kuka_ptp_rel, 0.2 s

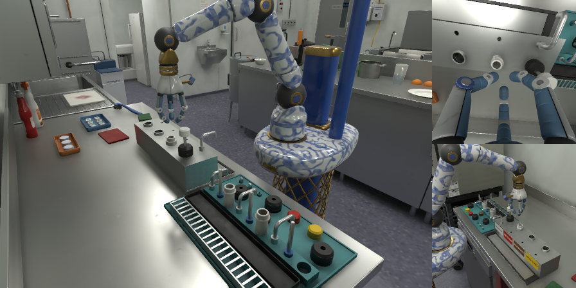R joints 38 20 12 93 -5 67 -80, 469 -217 1107, 1 -1 -100, 55 83 0, 23, tips 0 -20 147, 17 10 147, -17 10 146. Torso joints 585. Base. Camera 993 511 1429, -64 -63 -43, -70 72 -1

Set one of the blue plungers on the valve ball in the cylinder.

PTP_REL {A1 -3.59, A2 -2.50, A3 1.22, A4 0.38, A5 0.19, A6 2.26, A7 5.10}
GRIP(23.8)
